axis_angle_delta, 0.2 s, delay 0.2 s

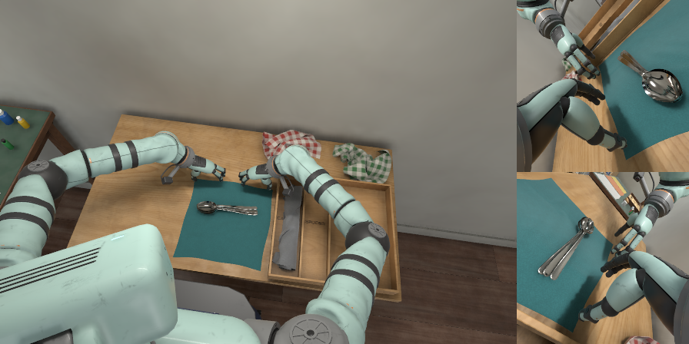R 501 -103 48, 0 1 -100, 7 100 1, 69, tips 12 -1 104, 18 80 106, 3 80 105. L 501 50 46, 1 -2 -100, -20 98 -2, 68, tips 12 1 104, 18 -80 106, 4 -80 105. Base. Camera 52 -138 985, 47 3 -88, 14 -99 3

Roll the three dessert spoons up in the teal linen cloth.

right position: 0.4 0.2 -1.9; rotation: -0.07 -0.10 0.99 3.8; gripper: 7.5; thumb: 0.0 -0.3 0.0; index: 0.0 0.2 0.0; middle: 0.0 0.3 0.0
left position: 0.5 -0.3 -1.8; rotation: 0.08 0.01 -1.00 11.1; gripper: 7.5; thumb: 0.0 0.3 0.0; index: 0.0 -0.3 -0.1; middle: 0.0 -0.3 0.0
